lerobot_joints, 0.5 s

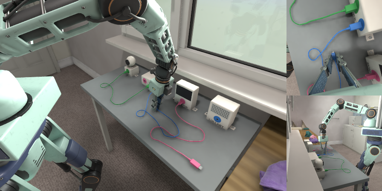R joints -4 70 36 88 -39 38 -80, 459 303 23, -14 15 -98, 73 68 0, 16. Torso joints 412. Base. Camera 423 -321 578, -3 79 -61, 100 0 -5
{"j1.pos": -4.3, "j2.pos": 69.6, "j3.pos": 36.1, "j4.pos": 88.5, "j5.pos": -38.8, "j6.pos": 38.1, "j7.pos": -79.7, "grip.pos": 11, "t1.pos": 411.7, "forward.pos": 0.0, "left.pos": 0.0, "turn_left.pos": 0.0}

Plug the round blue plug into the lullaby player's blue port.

{"j1.pos": -4.3, "j2.pos": 69.7, "j3.pos": 36.0, "j4.pos": 88.5, "j5.pos": -38.8, "j6.pos": 38.0, "j7.pos": -79.7, "grip.pos": 0, "t1.pos": 411.6, "forward.pos": 0.0, "left.pos": 0.0, "turn_left.pos": 0.0}
